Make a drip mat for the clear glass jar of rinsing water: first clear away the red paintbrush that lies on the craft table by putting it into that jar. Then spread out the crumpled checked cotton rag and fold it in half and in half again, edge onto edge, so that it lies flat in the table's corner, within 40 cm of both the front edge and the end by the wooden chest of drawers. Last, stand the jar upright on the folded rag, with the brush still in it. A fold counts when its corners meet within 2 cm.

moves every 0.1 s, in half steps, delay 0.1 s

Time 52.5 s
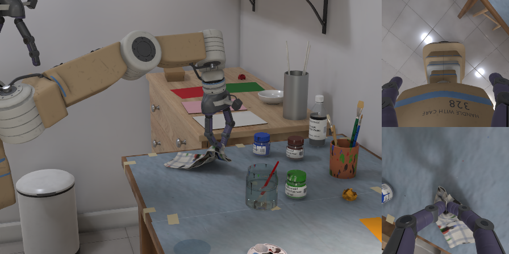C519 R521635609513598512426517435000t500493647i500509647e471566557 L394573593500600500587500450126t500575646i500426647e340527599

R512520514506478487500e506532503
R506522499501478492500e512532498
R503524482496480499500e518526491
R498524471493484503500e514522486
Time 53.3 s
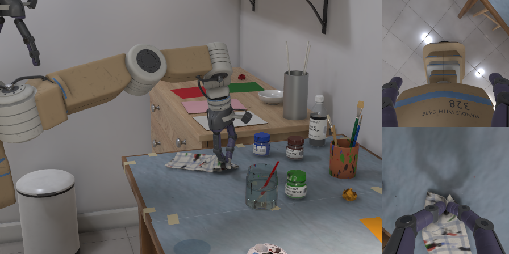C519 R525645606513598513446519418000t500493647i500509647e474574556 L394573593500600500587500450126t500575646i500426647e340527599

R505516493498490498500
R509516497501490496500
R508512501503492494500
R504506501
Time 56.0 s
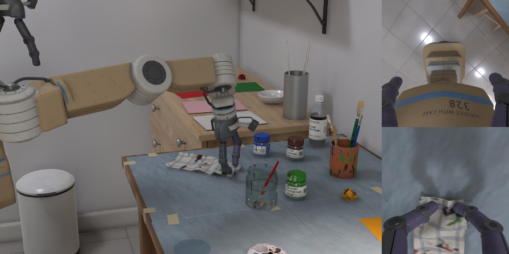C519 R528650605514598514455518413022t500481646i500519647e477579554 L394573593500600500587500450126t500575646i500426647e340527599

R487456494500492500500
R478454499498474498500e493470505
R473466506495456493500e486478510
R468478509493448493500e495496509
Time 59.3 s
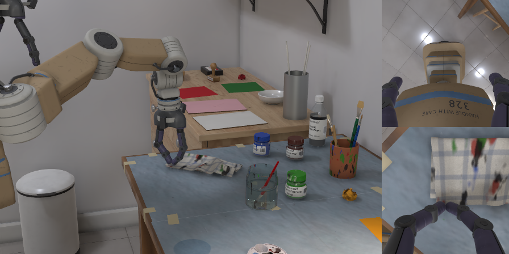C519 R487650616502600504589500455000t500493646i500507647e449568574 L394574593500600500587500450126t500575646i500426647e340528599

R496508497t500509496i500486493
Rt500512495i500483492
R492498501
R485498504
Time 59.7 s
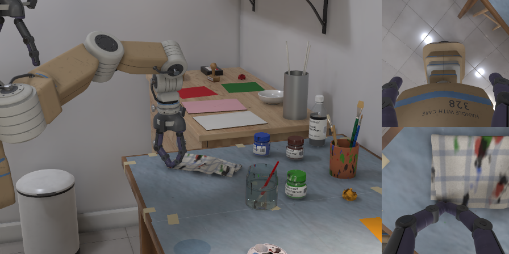C519 R487652616502600503589500455000t500494646i500505646e449570574 L394573593500600500587500450126t500575646i500426647e340528599

R481498505t500510495
R481498507
R481498507
R483492505
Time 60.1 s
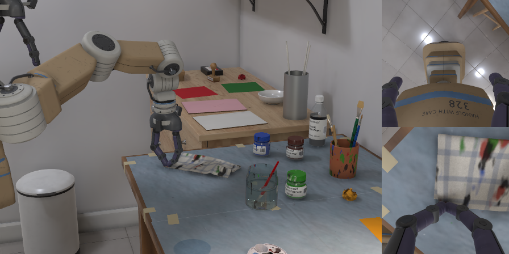C519 R484652618502600503589500455000t500495646i500506646e447569575 L394574593500600500587500450126t500575646i500426647e340528599

R488474502
R499456496
R521454483502500498500
R543466470505502497500
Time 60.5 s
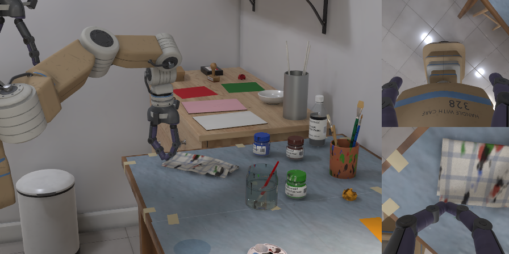C519 R483646618502600504589500455000t500495646i500506646e446567574 L394573593500600500587500450126t500575646i500426647e340528599

R565480459507504497500
R581490450507504497500
R589496445507504495500
R585496448507504495500t500507496i500487494
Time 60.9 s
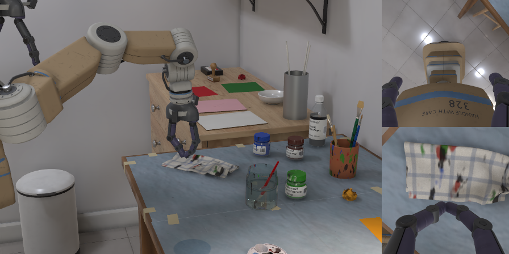C519 R499643609504600508588500453000t500495646i500506646e452564571 L394573593500600500587500450126t500575646i500426647e340528599

R567496460507504495500t500501499i500496498
R547496469505504497500
R523496483
Ri500496498
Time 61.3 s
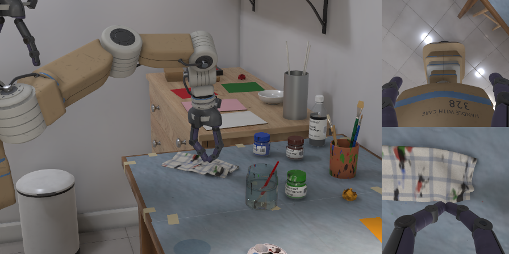C519 R513643602507599512587500450000t500493646i500506646e461565565 L394573593500600500587500450126t500575646i500426647e340527599

hold
hold
R492504515498504502500
R491512529496508501500i500497498
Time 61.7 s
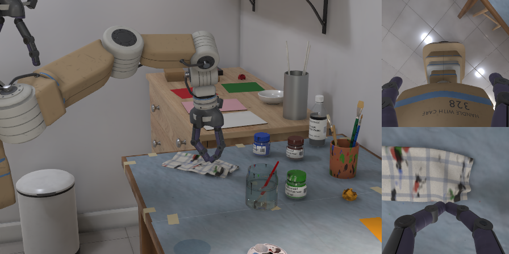C519 R513643602507599512587500450000t500493646i500506646e462565565 L394573593500600500587500450126t500575646i500426647e340527599

R494514525t500502499
R496512514498504500500
R495514503
R498514498500502500500i500496499
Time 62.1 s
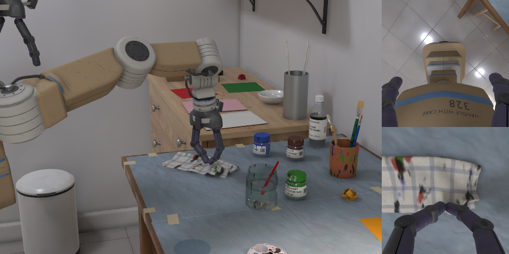C519 R512646607506599509584499447000t500493646i500507646e468571562 L394573593500600500587500450126t500575646i500426647e340527599

R499514496
R499512496
R499512496t500506497i500490496
R497510493t500510495i500484492
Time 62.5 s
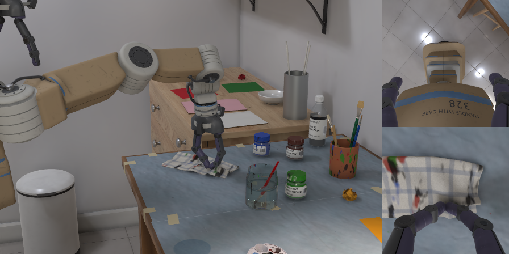C519 R513650607506599509584500446000t500493646i500506646e469573561 L394573593500600500587500450126t500575646i500426647e340527599

R497506493t500511495
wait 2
Ri500484493
hold
R493498495
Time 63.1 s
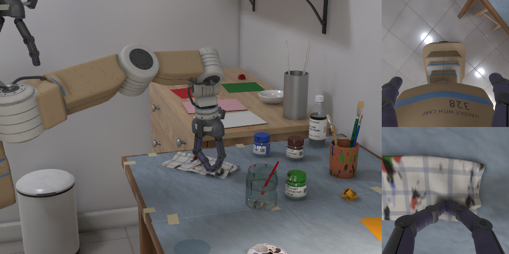C519 R514651607506599509584500446000t500494645i500505646e470575561 L394573593500600500587500450126t500575646i500426647e340527599

R493500493500502502500
R492500487500506502500t500511495
R491500476498512502500
R489500468495516503500
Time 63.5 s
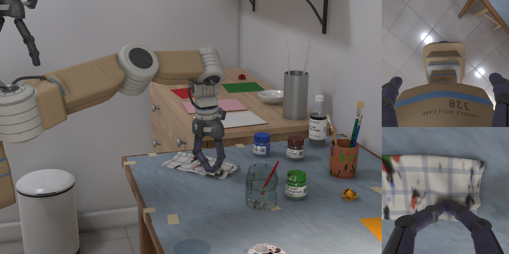C519 R513652605505599508583500444000t500494645i500505646e470574561 L394573593500600500587500450126t500575646i500426647e340527599

R489500466495518503500
R489500464495520503500
R489496466495518503500i500485492
R490482472495514503500
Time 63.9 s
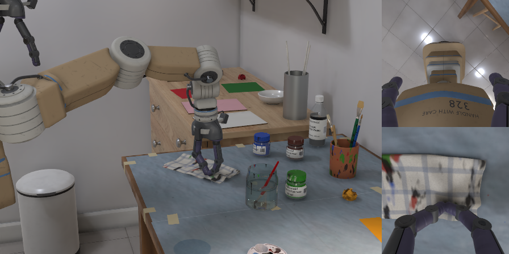C519 R512652599504600505574501433000t500494645i500505646e466571564 L394573593500600500587500450126t500575646i500426647e340528599

R493468483495510503500
R498458488498520502500e508472485
R502460488500534500500
R504466488502546500500
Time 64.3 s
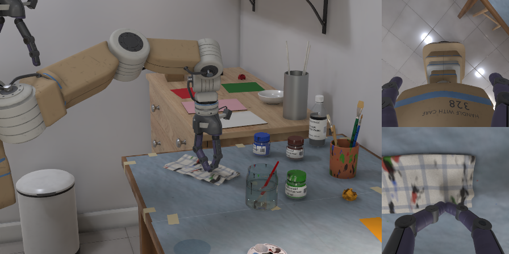C519 R512646596502600503565501424000t500494645i500505646e465566563 L394573593500600500587500450126t500575646i500426647e340527599

R506480487502554502500
R508488487502558502500
R508492487500560502500
R508492489500560500500t500505498i500493497
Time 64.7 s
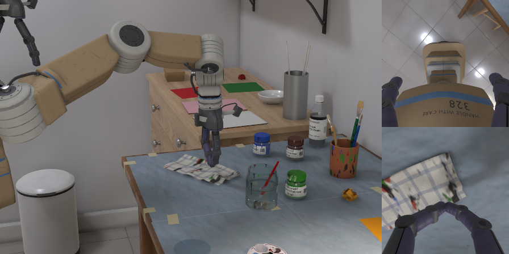C519 R514642593502600503531502405000t500494645i500505646e466562560 L394573593500600500587500450126t500575646i500426647e340527599

R508492487502558500500t500502499i500497498
R508494487502556500500
R508494487502558502500
R508496489502558502500e516510488
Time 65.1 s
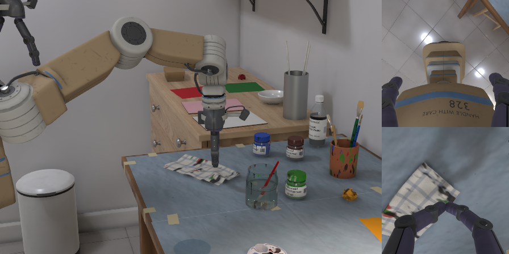C519 R517641591502600503489503401000t500493646i500506646e467559558 L394573593500600500587500450126t500575646i500426647e340527599

R508496489502558500500t500502499e513512492
R506496487500556500500e511508492
R506494489502554502500e514506490
R503494490502544502500
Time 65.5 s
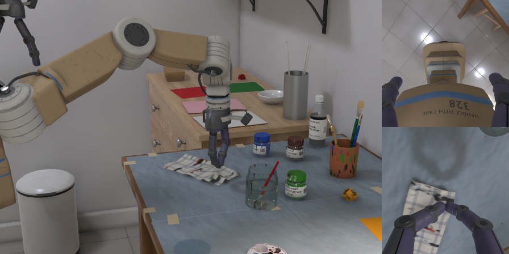C519 R519641589502600503449504414000t500493646i500506646e469559557 L394573593500600500587500450126t500575646i500426647e340527599

R503496492500530500500
R499496494500516500500i500496499
R496496497
hold
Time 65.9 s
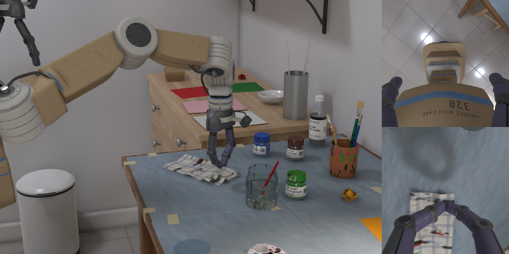C519 R520641588502600503433504426000t500493646i500506646e470559555 L394573593500600500587500450126t500575646i500426647e340527599

hold
R491496505500486498500t500502499i500497498
R486496512501470496500t500495500i500504500
R483494520501454492500t500483501i500517501
R480494525501446492500t500477500i500525500
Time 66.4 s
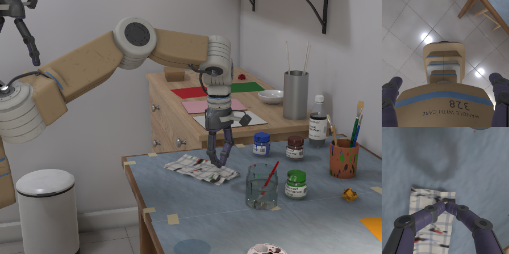C519 R519641590503600504441505419000t500492646i500507646e469559557 L394573593500600500587500450126t500575646i500426647e340527599

R478494527499442492500t500480500i500522500
R478494527499440492500
R478494527501440494500
R478496527501440494500t500499500i500502500
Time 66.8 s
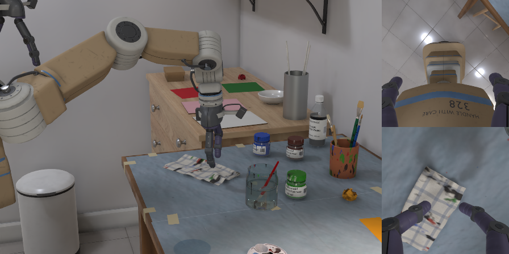C519 R516640595507600506479507402044t500469646i500530647e464560562 L394573593500600500587500450126t500575646i500426647e340527599

R480496525499442496500
R478496527497442495500
R480498525496442497500t500501500i500499500
R478498527494440497500
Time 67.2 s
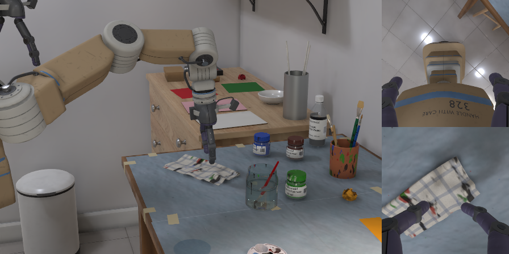C519 R512640602507599508523506403047t500468646i500532647e462563564 L394573593500600500587500450126t500575646i500426647e340527599

R480500525494440499500e528526488
R480506525494444499500e526530486
R481518521496452499500e524540491
R483532516496462497500
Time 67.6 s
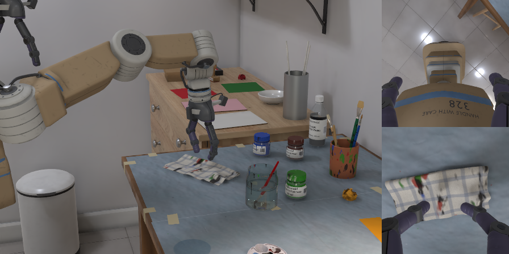C519 R509641608505600506561501421046t500469646i500531647e466567562 L394574593500600500587500451126t500575646i500426647e340527599

R489538506498478500500
R494536499500492500500
R495528495
R494520497
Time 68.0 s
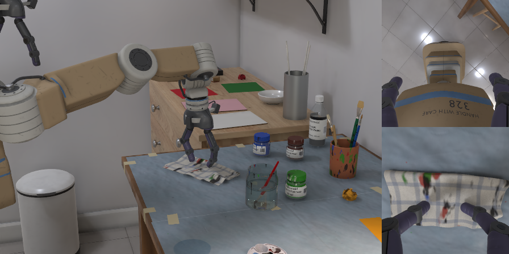C519 R507649610505600505575500434046t500469646i500531647e468575562 L394573593500600500587500450126t500575646i500426647e340527599

R494508497
hold
hold
Rt500505500i500495500
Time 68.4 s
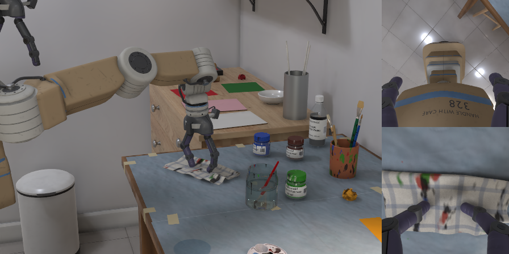C519 R507652610505600505575500434046t500469646i500531647e468576562 L394573593500600500587500450126t500575646i500426647e340527599

hold
R494500497t500505500
R494502497t500505500i500495500
Rt500505500i500495500
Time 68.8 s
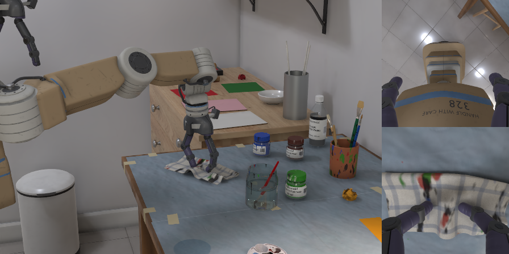C519 R507652611505600505575500434037t500473646i500527646e468576562 L394573593500600500587500450126t500575646i500426647e340527599

Rt500505500
Rt500505500i500495500
Rt500505500i500496500
Rt500504500i500496500
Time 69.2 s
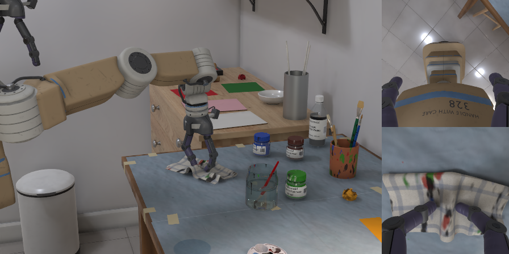C519 R507652611505600505575500434027t500479646i500522646e468577562 L394573593500600500587500450126t500575646i500426647e340528599

Rt500504500i500496500
Rt500504500i500496500
Rt500504500i500496500
Rt500504500i500496500
Rt500504501i500496501
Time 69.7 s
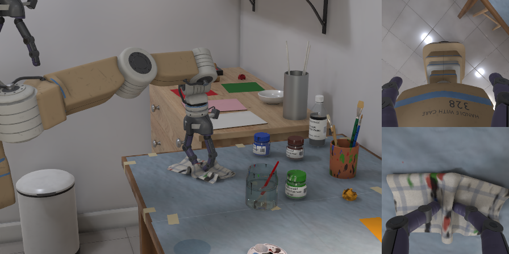C519 R507652611505600505575500434017t500484646i500518646e468577562 L394574593500600500587500450126t500575646i500426647e340528599

Rt500504501i500496501
Rt500504500i500502500
Rt500505500i500503500
Rt500505500
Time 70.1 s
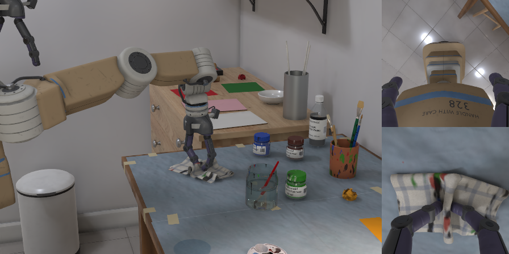C519 R507652611505600505575500434008t500489646i500514647e468577562 L394573593500600500587500450126t500575646i500426647e340528599

Rt500504500
Rt500504500
Rt500504500
Rt500504501
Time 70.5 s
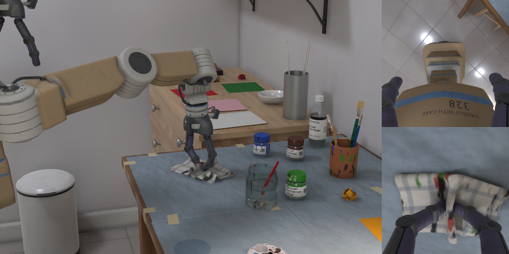C519 R507652611505600505575500434005t500495646i500516646e468577562 L394573593500600500587500450126t500575646i500426647e340528599

Rt500500499i500499500
Rt500504498i500492498
Rt500508496i500485495
Rt500510495i500484494
R495502495
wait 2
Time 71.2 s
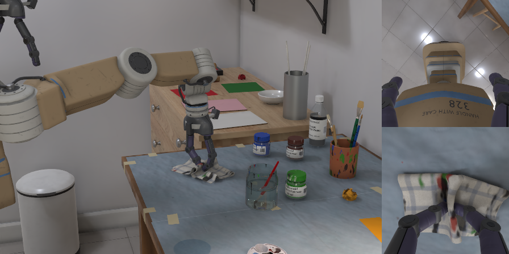C519 R507652611505600505575500434000t500498645i500515646e468577562 L394573593500600500587500450126t500575646i500426647e340528599

hold
R493476493
R490450488e485458506
R486428486e477440507
R481420481e476438500
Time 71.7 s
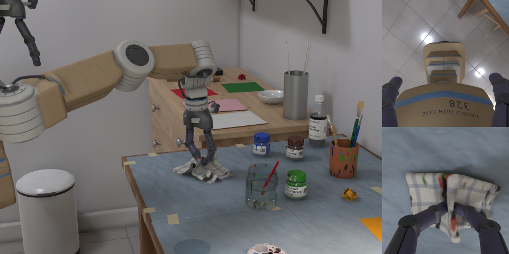C519 R507646610505600505575500434000t500498645i500515646e467573563 L394573593500600500587500450126t500575646i500426647e340527599

R477420476e472436500
R474426472e464432500
R474438474e464444500
R477454476e478462497
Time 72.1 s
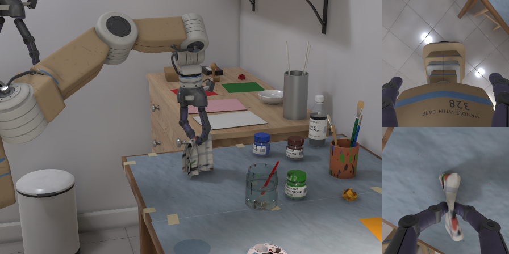C519 R503630605505600506575500434000t500498645i500515646e459557564 L394573593499600500587500450126t500575646i500426647e340527599

R486476486
R493490493
hold
hold
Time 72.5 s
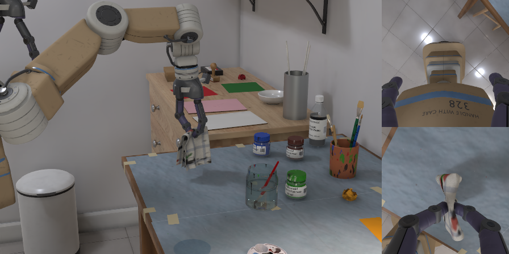C519 R501625603505600505575500434000t500498645i500515646e454552564 L394573593500600500587500450126t500575646i500426647e340527599

hold
hold
hold
hold
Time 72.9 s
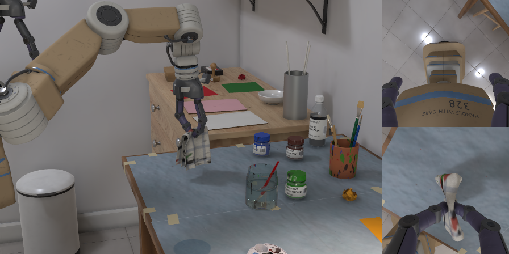C519 R501625603505600505575500434000t500498645i500515646e454552564 L394573593500600500587500450126t500575646i500426647e340527599

hold
hold
hold
hold
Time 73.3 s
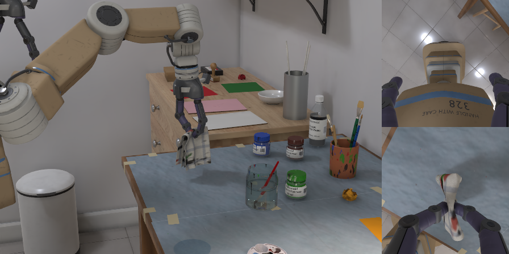C519 R501625603505600505575500434000t500498645i500515646e454552564 L394573593500600500587500450126t500575646i500426647e340527599

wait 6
R511502483498500498500
R527506470495500493500
R538508461491502491500
R538508461491500491500
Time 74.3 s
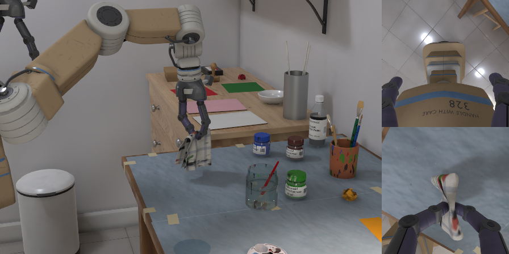C519 R504626600507600503575497434000t500498645i500515646e455552564 L394573593500600500587500450126t500575646i500426647e340527599

R527512472488500488500
R508518489486500484500
R482520513487500482500
R459522530486500484500
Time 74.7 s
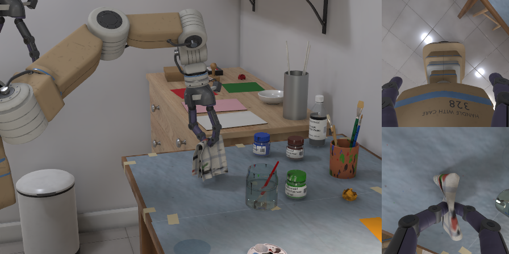C519 R511630595515599495574485434000t500498645i500515646e454556567 L394573593500600500587500450126t500575646i500426647e340527599

R450520539486500486500
R447520542488500486500
R445522544490500486500
R447522542490500488500
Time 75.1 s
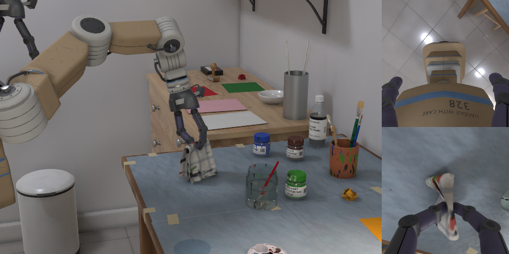C519 R502635603526596486571471436000t500498645i500515646e443561574 L394573593500600500587500450126t500575646i500426647e340527599

R447526540491500491500
R454530537493500491500
R456534534495500493500
R461534528495500495500
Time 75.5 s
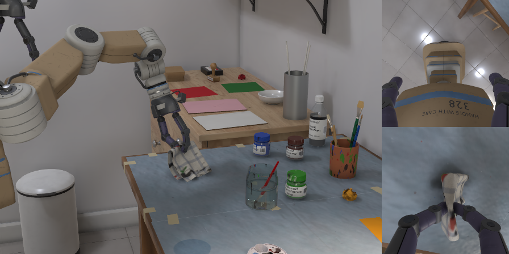C519 R492641612533592480569462438000t500498645i500515646e438567577 L394573593500600500587500450126t500575646i500426647e340527599

R468532523497500495500
R475528518
R484516510
R492504501
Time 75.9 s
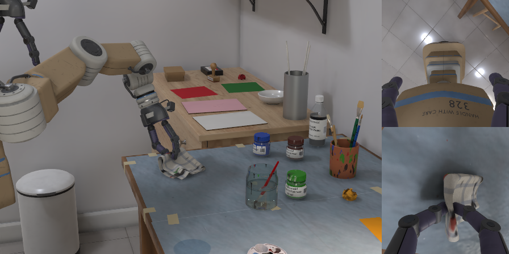C519 R486648617536590477567458439000t500498645i500515646e438573578 L394574593500600500587500450126t500575646i500426647e340527599

hold
hold
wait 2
R499496496
R501498496
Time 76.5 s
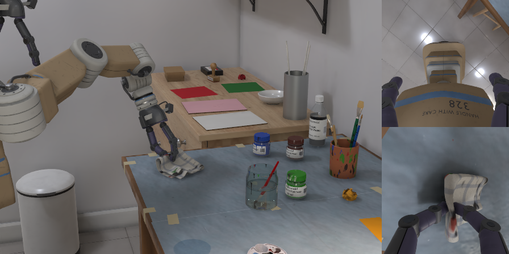C519 R485649618536591477568458439000t500498645i500515646e438574578 L394573593500600500587500450126t500575646i500426647e340527599

hold
hold
R497496495
hold
Re517512496
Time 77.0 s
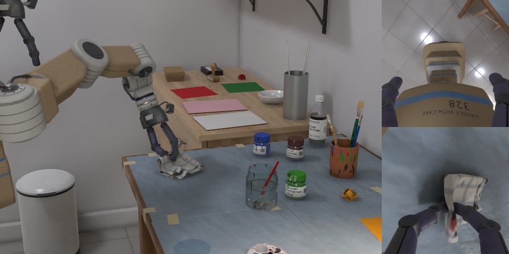C519 R485649618536591477568458439000t500498645i500515646e439574578 L394573593500600500587500450126t500575646i500426647e340527599

hold
Re525518494
Rt500506497i500486495
Rt500494500i500496498
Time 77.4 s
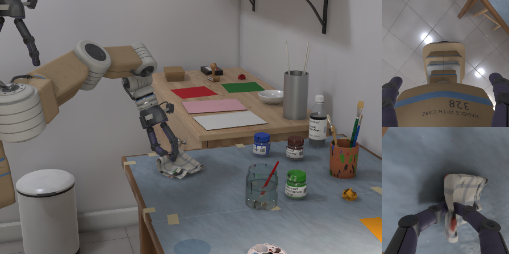C519 R485649618536591477568458439000t500498645i500515646e441576578 L394573593500600500587500450126t500575646i500426647e340527599

R497496495t500481501i500506500
Rt500478501i500511501
Rt500481501
Rt500491500
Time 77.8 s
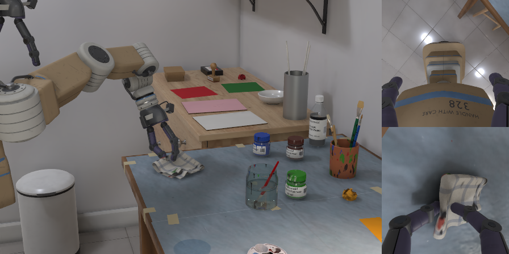C519 R486649618536591477568458439018t500483646i500518646e442576578 L394573593500600500587500450126t500575646i500426647e340527599

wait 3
R497496495
hold
R497494495
hold
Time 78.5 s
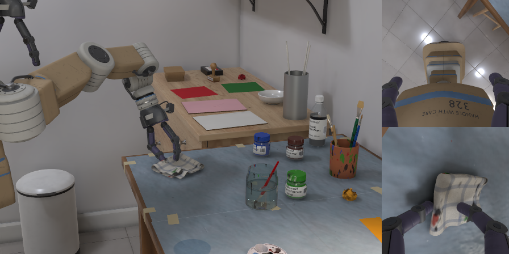C519 R486649618536591477568458439034t500474646i500525647e442576578 L394573593500600500587500450126t500575646i500426647e340527599

hold
R497496495
hold
R497494495
hold
R492492499
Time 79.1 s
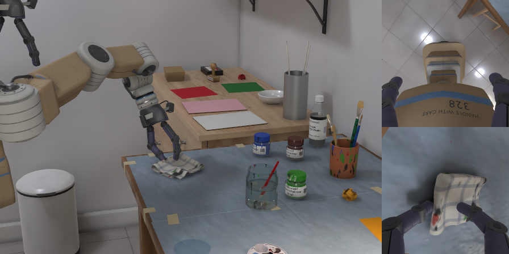C519 R486648618536591477568458439034t500474646i500525647e442576578 L394573593500600500587500450126t500575646i500426647e340527599

R487486504502500502500
R480476509505500507500
R476468512511500510500
R475454506514500512500
